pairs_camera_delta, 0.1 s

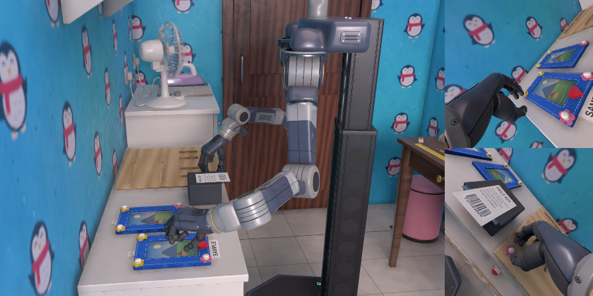R -35 88 1559, 1 94 33, -91 14 -39, 27, tips 15 26 124, 24 67 125, 6 68 126, -10 40 66, -22 39 59. L -101 231 1010, -37 80 47, 82 53 -24, 23, tips 15 -28 124, 23 -65 126, 6 -65 125, -10 -40 66, -22 -39 59. Base. Camera 640, 0 -94 -33

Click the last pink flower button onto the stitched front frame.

R: position x=-1 y=+6 z=+1 rotation rx=-0.3 ry=-0.6 rz=+0.1 grip=+1 thumb thumb_x=+0 thumb_y=+0 thumb_z=+0 index index_x=+0 index_y=+1 index_z=+0 middle middle_x=+0 middle_y=+0 middle_z=-1 ring ring_x=+0 ring_y=+0 ring_z=+0 little little_x=+0 little_y=+0 little_z=+0 | L: position x=+0 y=+0 z=+0 grip=+1 thumb thumb_x=+0 thumb_y=+0 thumb_z=+0 index index_x=+0 index_y=+0 index_z=+0 middle middle_x=+0 middle_y=+0 middle_z=+0 ring ring_x=+0 ring_y=+1 ring_z=-1 little little_x=+1 little_y=+0 little_z=+0 | base forward=+0 left=+0 turn_left=+0.0
